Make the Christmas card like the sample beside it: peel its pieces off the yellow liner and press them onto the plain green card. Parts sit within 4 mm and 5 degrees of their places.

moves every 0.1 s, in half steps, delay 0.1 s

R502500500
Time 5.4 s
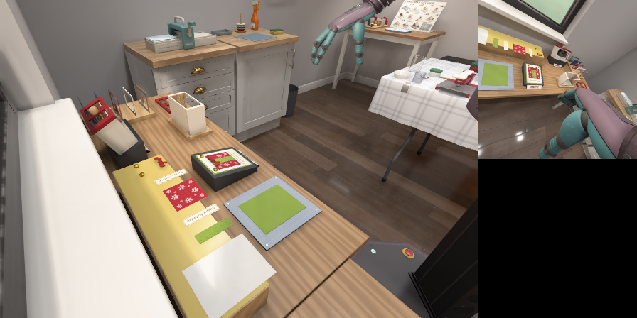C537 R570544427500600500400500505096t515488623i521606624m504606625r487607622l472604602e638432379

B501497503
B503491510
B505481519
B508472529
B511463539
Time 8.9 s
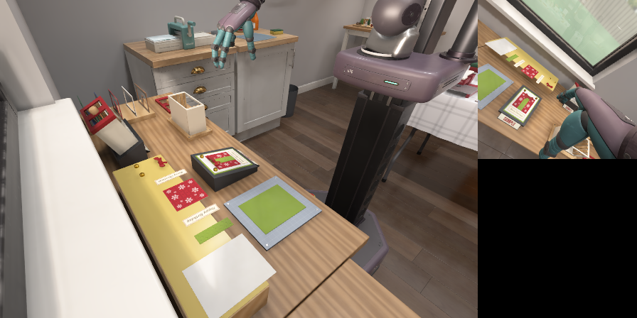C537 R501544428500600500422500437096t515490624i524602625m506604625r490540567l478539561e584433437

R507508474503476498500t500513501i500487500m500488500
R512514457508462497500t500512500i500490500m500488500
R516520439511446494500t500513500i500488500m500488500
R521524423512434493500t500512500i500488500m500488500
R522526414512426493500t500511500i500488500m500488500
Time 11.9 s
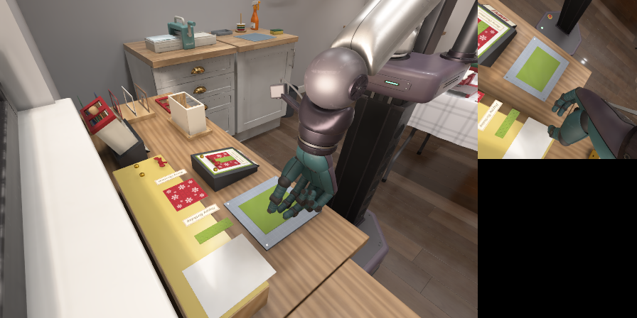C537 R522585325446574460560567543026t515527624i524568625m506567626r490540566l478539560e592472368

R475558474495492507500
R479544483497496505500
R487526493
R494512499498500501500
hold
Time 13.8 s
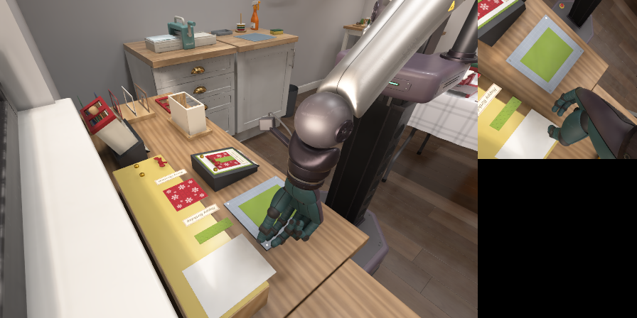C537 R518594320445571456556570544026t515527624i524568625m506567626r490540566l478539560e588480364

R492504496
R492506496
R490506497
R490506497
R492504496
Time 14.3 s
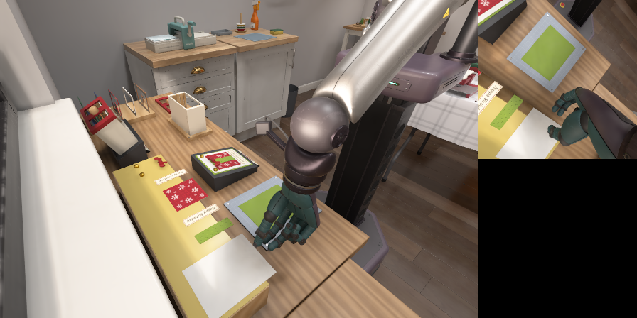C537 R516596319445571457556570544026t515527624i524568625m506567626r490540566l478539560e587483364

R492506496
R491506495
R489506496
R489506496498502501500
R492504496
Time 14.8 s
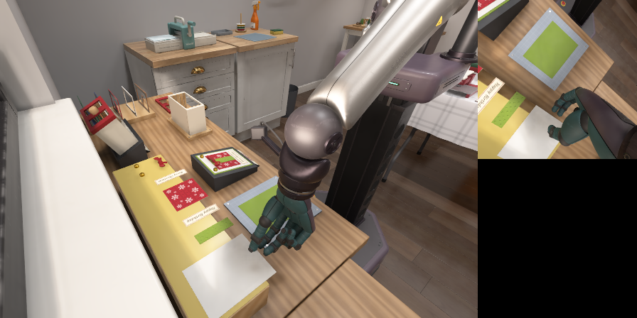C537 R514597318445571457556570544026t515527624i524568625m506567626r490540566l478539560e585485363

R492506496
R492506496
R492506496
R492506496
R494508499
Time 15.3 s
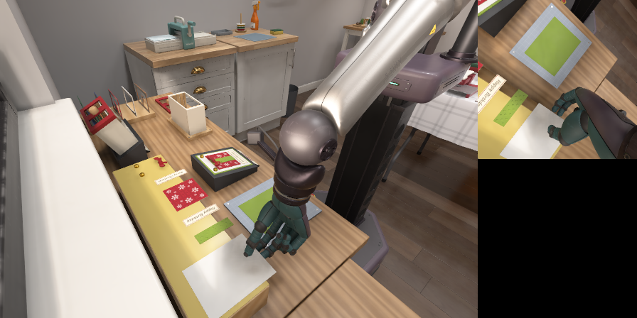C537 R512599316444570457556571543026t515527624i524568625m506567626r490540566l478539560e584488362

R497510502
R498512501
R501512502
R501512502
R501510502
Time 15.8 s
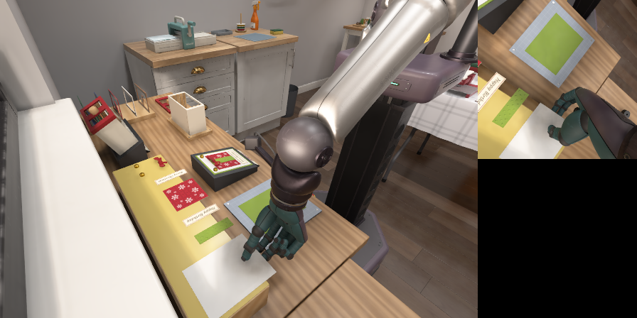C537 R511602316444570457556571543026t515527624i524568625m506567626r490540566l478539560e583490362

R500510503
R500510503
R500496503
hold
Rt500503500
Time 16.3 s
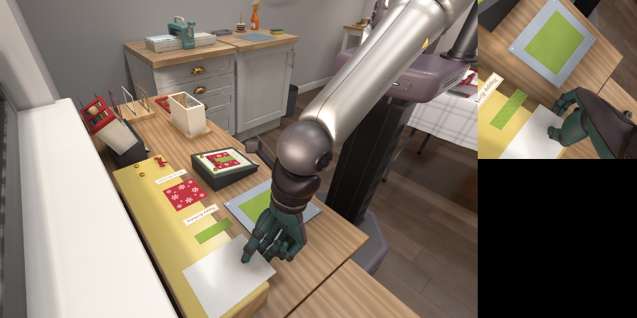C537 R511603316444570456556571543027t515525624i524568625m506567626r490540566l478539560e583490362

hold
hold
hold
R501492502t500504499i500499499m500498499r500500499
R502488503502500499500t501508498i500497499m500496498r500501498l501500498
R502486503t501508498i500497499r500500497l501500497
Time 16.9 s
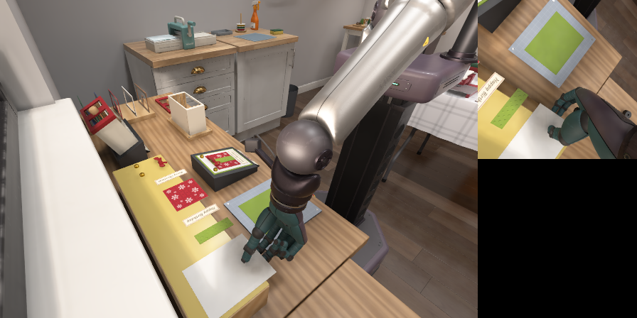C537 R511602316444570457556571543024t515528624i524567625m506566625r490540566l478539560e583490362

Rt501506499i500497500r500500497
Rt500504499m500498500r500500497l500500497
Rt500504499i499498500m500498500r500500497
Rt499499502i500498501m500498502r500500503l500500503
Rt499498502i500498501m500498502
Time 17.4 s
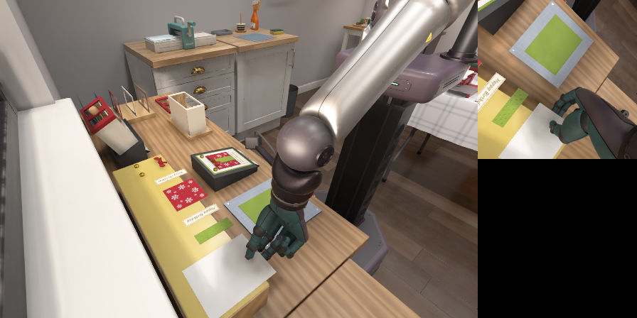C537 R511601316444571457556570544011t516536622i523563625m506562624r490540562l479539556e584489362

Rt499499502i501497501m500497501
Rt500503500i500495500m500495500
Rt500505500i500494500m500494500
Rt500501500i500494500m500495500
R500500503t500499500i500494500m500495500
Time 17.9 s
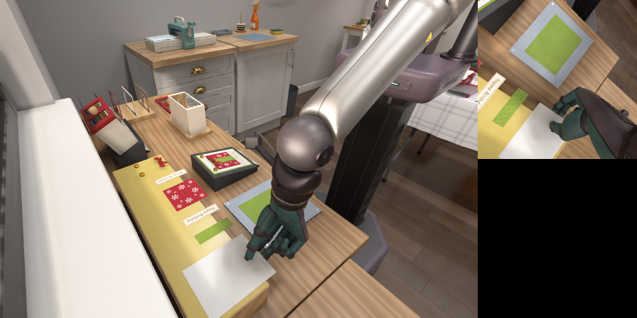C537 R511601316444571457556570544006t515536625i524557626m506556626r490540566l479539559e584489362

Rt500503499i500498499m500499499
Rt501508498i499497499m500498499r500500499l500500499
Rt501513496i499497498m500497498r500500497l500500497
Rt501514496i499495498m500496498l501500497
Rr500500497
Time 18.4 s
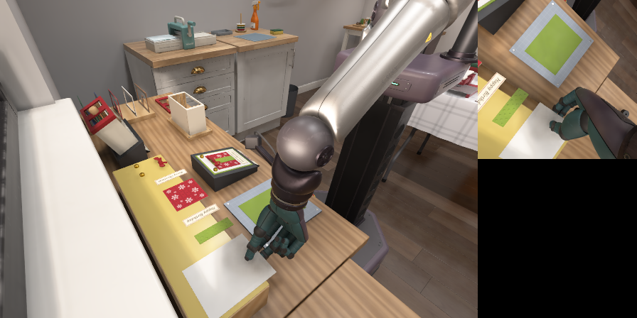C537 R511601316444571457556571543002t515537624i524555626m506553625r490540564l478539558e584489362

Rt501512496r500500497l501501498
Rl501500498
Rr500500497l500500498
Rr500500497l500500498
hold
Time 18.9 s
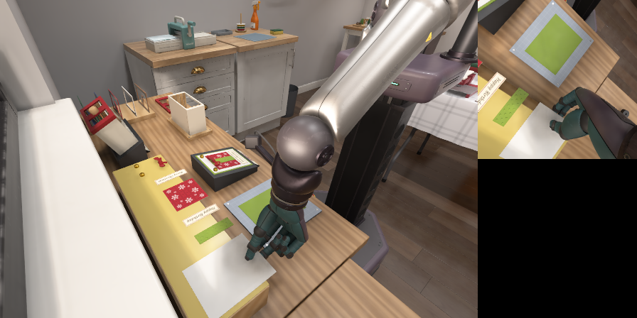C537 R511600316444571457556571543001t515537624i524555625m506553625r490540560l479540554e584489362

Rr500501498l500501498
R500496503
R498488501
R497474500r499501499l500501499
R497458500m500495498
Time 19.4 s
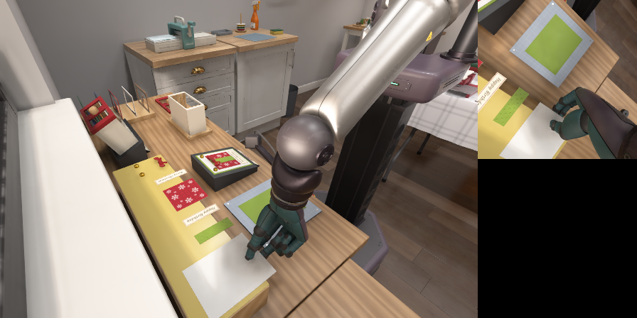C537 R511599316444571457556571543000t515539624i524554625m506553625r490541558l479541552e584489362

R502438503
R509420511t501508498i499497499m499494497r500501499
R518406519
R519404528
R520420548
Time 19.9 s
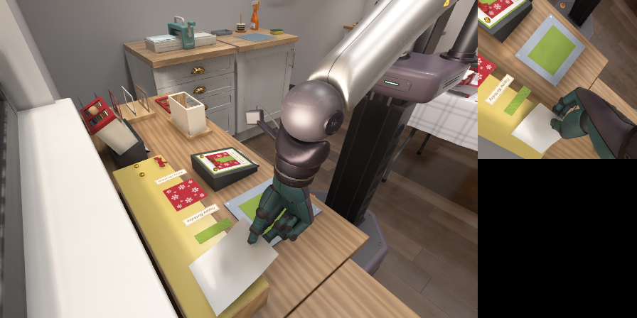C537 R512584317444571457556571544000t515541624i523553625m506552624r490542556l478541551e589477366

R517440570t501508497i499495498r500501499
R515466600e509430544
R514486618
R516502630
R516510630
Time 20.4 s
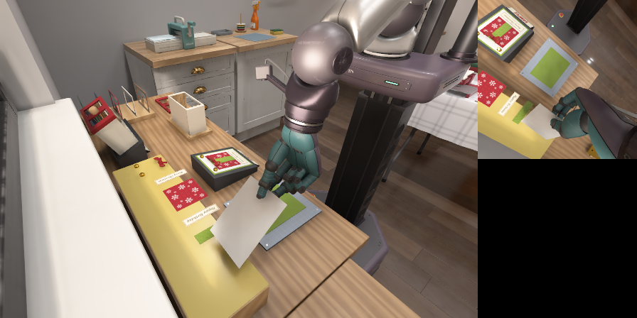C537 R516575335444571457556571543000t515541624i523553625m506552624r490543556l478541551e592462376

R521526614
R525542593
R530564568
R534576550
R538574539
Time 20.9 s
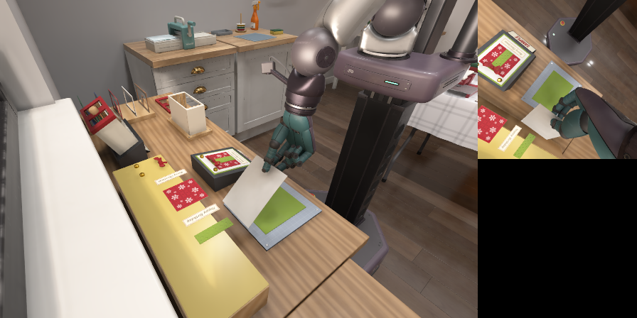C537 R521583356444571457556571543000t515541624i523553625m506552624r490543556l478541551e587458380

R540564535
R540554535
R540548535
R538546532
R531544526
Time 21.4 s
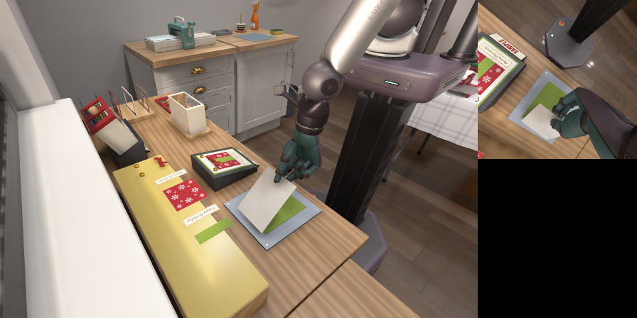C537 R529597363444571457556571544000t515541624i523553625m506552624r490543556l478541551e581461379

R523536520
R517526515
R509514508
hold
hold
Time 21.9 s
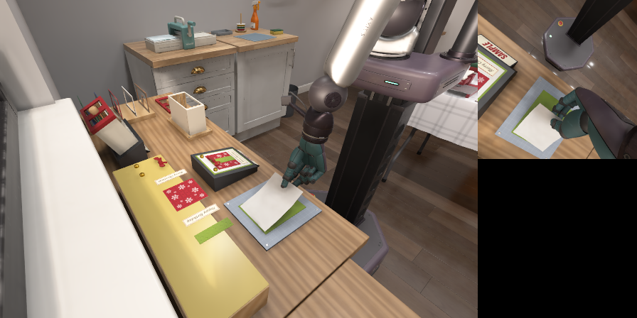C537 R534603366444571457556570544000t515541624i523553625m506552624r490543556l478541551e575463380

R500500503
hold
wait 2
R501500504
R502502506499498498500
R503508508
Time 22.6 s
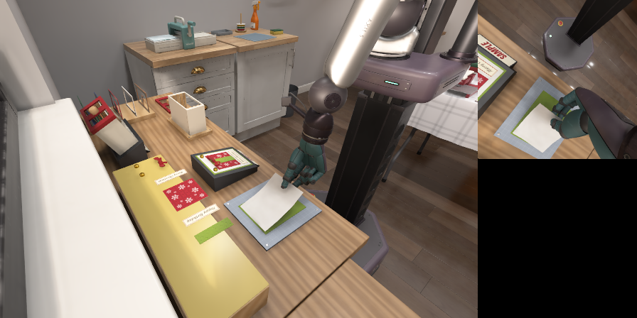C537 R534604366444571457556570544000t515541624i523553625m506552624r490543556l478541551e574463381

R505514509500496497500
R506522511503496495500
R505526509507498492500
R504528505510500487500
R501524502514500482500
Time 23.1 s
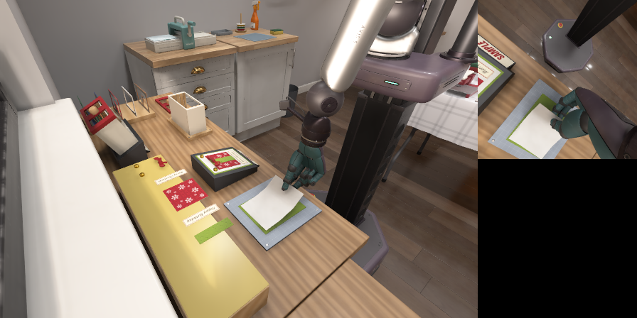C537 R535608368448574458558567546000t515541624i523553625m506552624r490543556l478541551e573467378

R498518501515500480500t500508497i499497499
R497512502515500483500t500506498m500496498
R496504501513500484500t500502500i500499500m500499500e513526477
R494500499514500482500t500499500i500501500m500501500
R492498496515500480500t500497500i500503500m500503500
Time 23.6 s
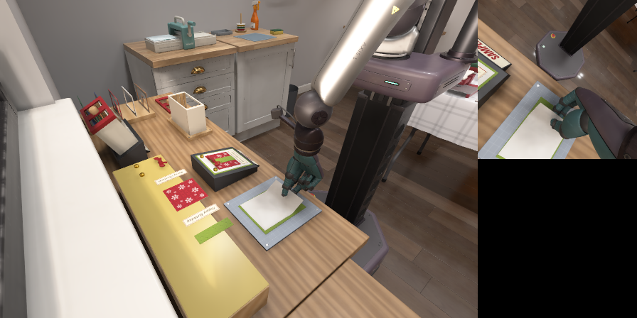C537 R535612368458584466566554553000t515540624i523554625m506553625r490543556l478541551e578474371

R489498496515500480500t500495500i500505500m500505500
R488496494516500482500t500481500i500514500m500520500r500500503l500499502
R488498494516500482500t500484500i500515500m500521499r500499504l501498505
R489498496517500479500t500488500i500513500m500520499r500498507l500499504
R491498495517500479500i500509500m500508500r500499504
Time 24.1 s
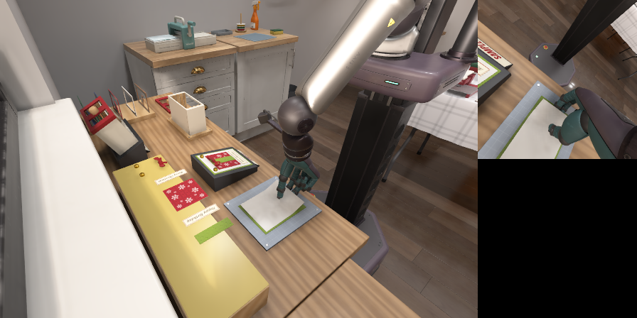C537 R533612367471593477572537558031t515524624i523568625m506572624r490542559l479540554e577481368

R491500495515500480500m501499501r500500504l500500502
R491502495515500480500i500504500m501495501r500500502
R491502495515500480500r500500502
R491504495515500480500i501501500r500500502l500500502
R491504495515500480500i501499500r500500502e477552493
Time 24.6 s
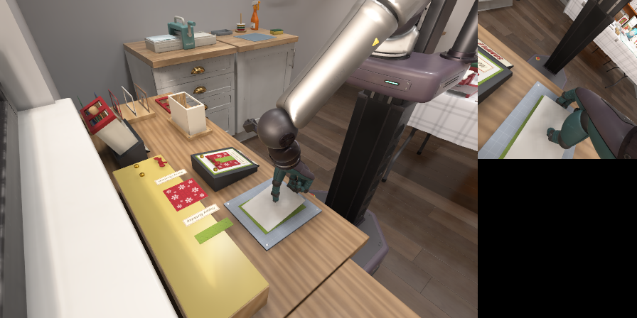C537 R532612365486598489577518562038t515521624i523576625m507573625r490541564l478540557e573489366

R491504495515500480500t500502500r500499501l501499502e486560488
Rt501507499i499497500m499497499r500499499l501500499
Rt501511498i499495499m499495499r500500497l501500497
Rr500500497
R500500503500500500500t499494501i500498500m500502501r500500502l500500502
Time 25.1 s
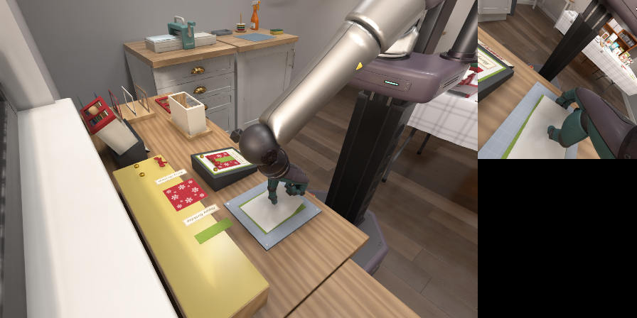C537 R531613365496600497578505563027t516529623i524573625m506569624r490540564l479540557e571496365

Ri500499501r500500502l500499502
R498500501502500499500l500500502
R497502500505500493500r500500501l500500501
R497504500509500488500i500497500
R497506500512500483500
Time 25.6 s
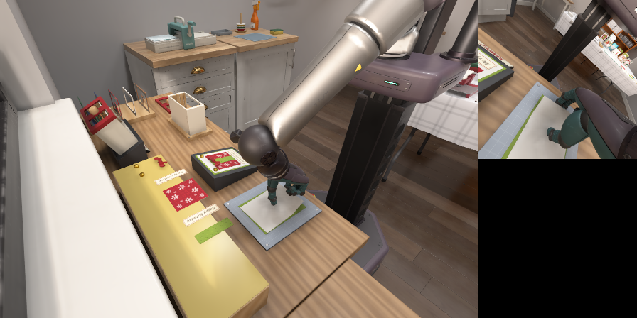C537 R531613365498600499578502563036t514522624i524574626m506572625r490540566l479539559e570499365

R496504498514500482500i500496500
R497508500515500480500t501500500
R497510500514500482500i500496500
R498512501510500487500t501499501
R502514503t501492501i499502500m500507500
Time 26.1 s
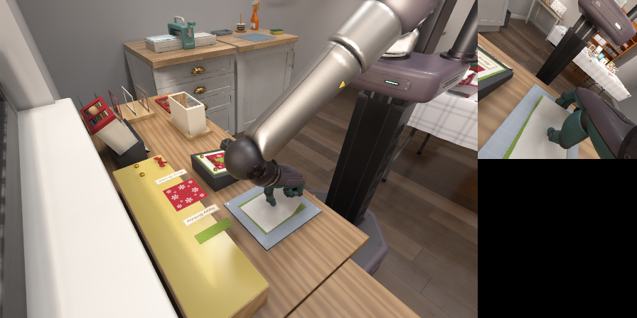C537 R530613364510599508577487562035t515522624i524574626m506572625r490540566l479539559e565507366

R505514506502500499500t501488501i499506499m500509500
R510514510498500501500t501485501i499507499
R511514511497500502500t501484501i500508499
R511514511497500502500t502483501e518502491
R510514510495500504500t502484501i500501500e519506488
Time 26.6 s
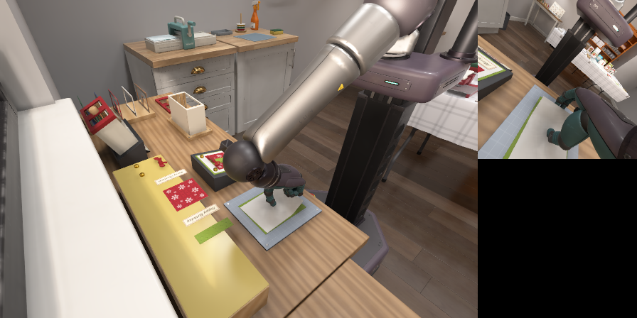C537 R531613365509599508577488562048t515518624i523581625m506581625r490540566l479539559e566505365

R510514510497500502500t502484501e521508488
R506514508498500501500
Rt501486500
Rt501487500
hold
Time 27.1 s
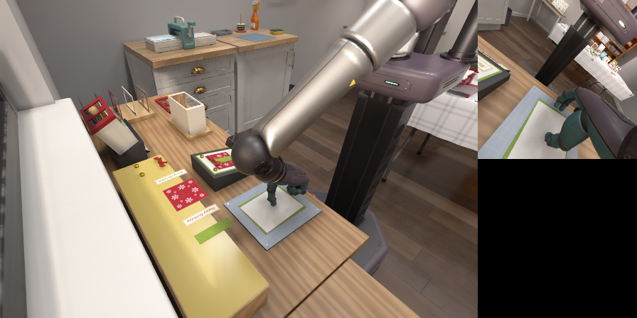C537 R533613366506600505578492562053t515512624i523581625m506581625r490540566l479539559e570504363

hold
R513514513
R527512525
R538512539
R537510547t502495500
R515510554t502504501
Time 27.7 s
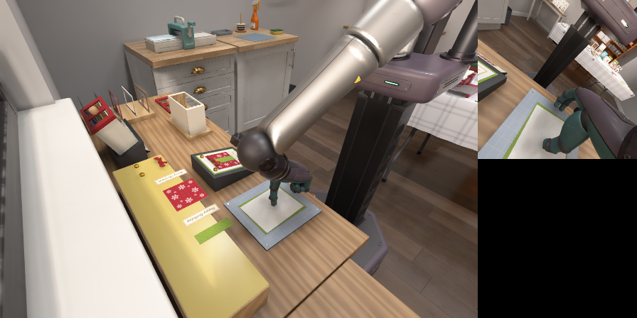C537 R536613369505600504578493563069t514497624i523581625m506581625r490540566l479539559e573500363

R485508552t503512501
R458508528t503515501
R443508499t507518501
R438510473t509516501
R433510461503502498500t511510500
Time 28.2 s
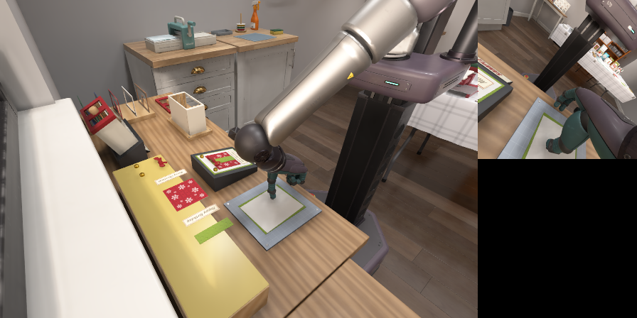C537 R531613373506600504577493563054t510512624i523581625m506581625r490540566l479539559e568503365

R434510455
R440508453t507494501
R469506448t504490502
R501506443t501486502
R530506438t498484502
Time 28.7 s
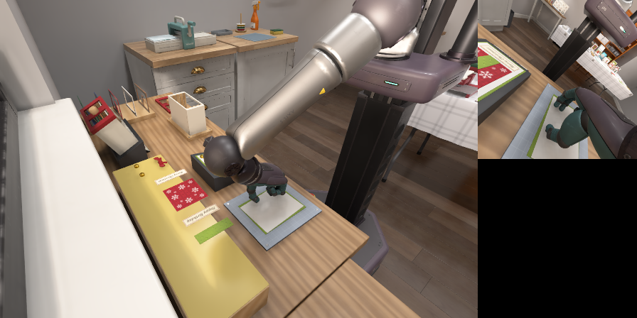C537 R520613363507600506578491562041t523525623i523581625m506581625r490540566l479539559e562512367

R547508437t495483502
R557508455t493484501
R562510482t491486501
R567510511
R572510533t489495500
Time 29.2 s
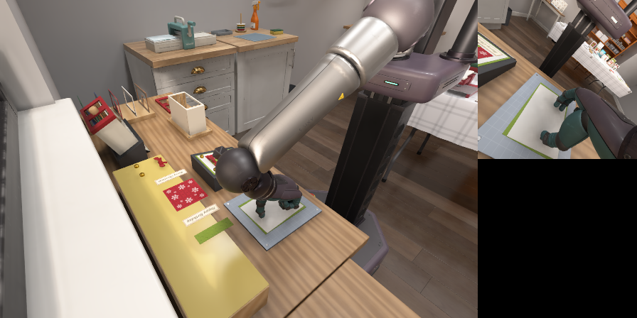C537 R529613354505600505578493562060t523505624i523581625m506581625r490540566l479539559e569509363

R576510547t488503500
R573508554t489510500e538462490
R565500550t492514500
R553490542t495517500
R534478527t499517500
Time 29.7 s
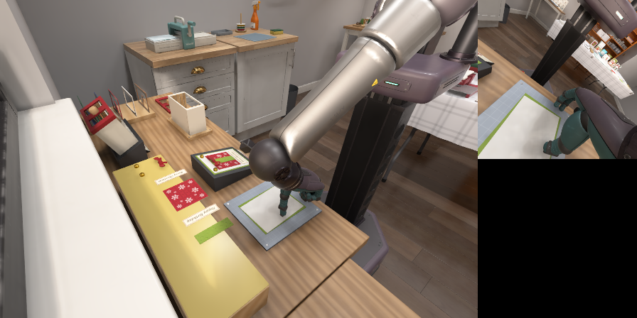C537 R542613363505600504578493562063t509503624i523581625m506581625r490540566l479539559e578500361

R517470515t503509500
R505474506t506501500
hold
hold
Rt502498500
